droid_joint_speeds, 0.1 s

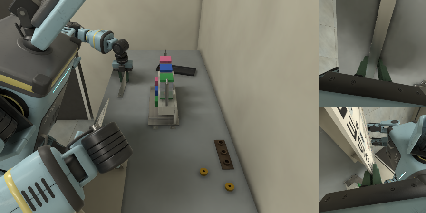R joints 143 77 -103 115 -35 95 -37, 331 -288 246, -41 57 -71, -87 -1 50, 3. L joints 137 106 -122 128 77 -82 112, 296 481 13, 0 0 -100, 100 -3 0, 27. Torso joints 395. Base. Camera 511 -678 690, 0 80 -60, 100 0 0

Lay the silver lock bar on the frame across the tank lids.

[0.00, 0.01, 0.00, 0.00, 0.00, 0.00, -0.01, 1.00, 0.05, -0.04, 0.31, 0.10, 0.21, -0.29, 0.08, 0.85, 0.000, 0.000, 0.000, 0.00]
